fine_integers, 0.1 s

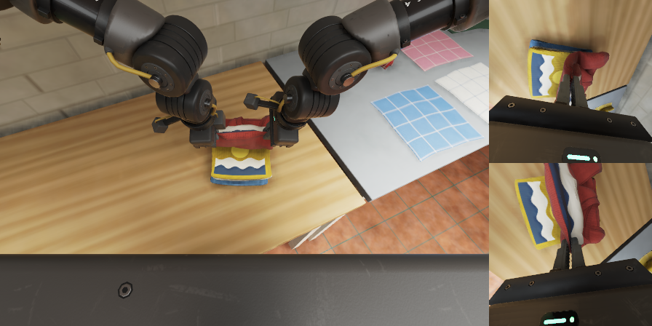R 478 -61 161, 32 25 -91, 94 2 34, 6. L 475 78 161, 34 -10 -94, 94 1 34, 5. Base. Head 0 60. Camera 117 0 639, 50 0 -87, 0 -100 0
47774,-6089,16079,20656,21918,6318,623,47526,7793,16138,19955,19852,2400,545,0,0,0,-4,10523

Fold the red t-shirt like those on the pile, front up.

46119,-6074,14678,20386,21745,6613,597,45897,7783,14730,19838,19678,2732,456,-1,0,2,-30,10513
